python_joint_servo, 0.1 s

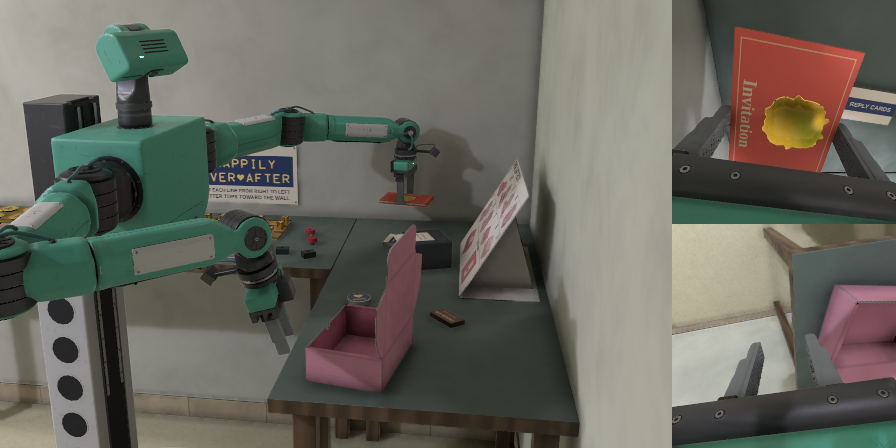R joints 89 80 -89 127 -93 72 -139, 478 -337 149, 24 20 -95, -15 97 17, 44. L joints 90 74 -97 48 -85 84 -34, 524 814 107, 1 0 -100, -12 -99 0, 104. Torso joints 589. Base. Camera 843 -1488 714, -22 93 -29, 97 23 -1
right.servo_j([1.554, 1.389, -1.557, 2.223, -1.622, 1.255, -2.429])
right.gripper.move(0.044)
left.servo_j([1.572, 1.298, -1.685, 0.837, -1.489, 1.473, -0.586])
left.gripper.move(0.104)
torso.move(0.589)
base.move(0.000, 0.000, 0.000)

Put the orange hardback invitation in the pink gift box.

right.servo_j([1.550, 1.359, -1.557, 2.214, -1.627, 1.254, -2.425])
left.servo_j([1.577, 1.334, -1.681, 0.957, -1.506, 1.465, -0.545])
left.gripper.move(0.097)
